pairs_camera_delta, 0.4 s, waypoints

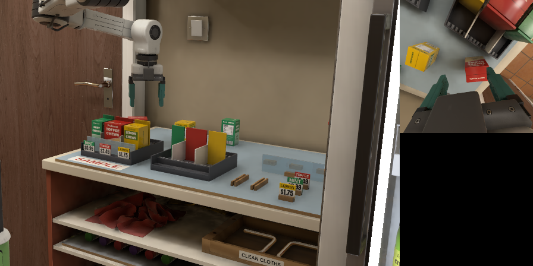R -171 -98 1712, -3 97 22, -97 2 -23, 82. Base. Camera 436, 4 -97 -22

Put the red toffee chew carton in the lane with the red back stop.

position x=-32 y=+15 z=+26 rotation rx=-0.2 ry=+5.1 rz=+1.1 | base forward=+0 left=+0 turn_left=+0.0
